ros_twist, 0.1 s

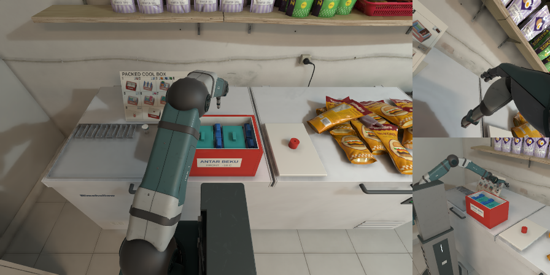R -136 -738 252, -8 -27 -96, -27 -92 28, 96, tips 15 -12 123, 24 106 124, 6 106 125. Base. Head -90 48. Camera -57 94 865, 0 -67 -74, -100 0 0

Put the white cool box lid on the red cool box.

twist: {linear: {x: 0.000, y: 0.000, z: 0.000}, angular: {x: 0.00, y: 0.00, z: 0.00}}
gripper: {position: 0.096}
thumb: {thumb_x: 0.000, thumb_y: 0.000, thumb_z: 0.000}
index: {index_x: 0.000, index_y: 0.000, index_z: 0.000}
middle: {middle_x: 0.000, middle_y: 0.000, middle_z: 0.000}
cmd_vel: {linear: {x: -0.021, y: 0.000}, angular: {z: -0.13}}
head: {pan: 0.00, tilt: 0.00}
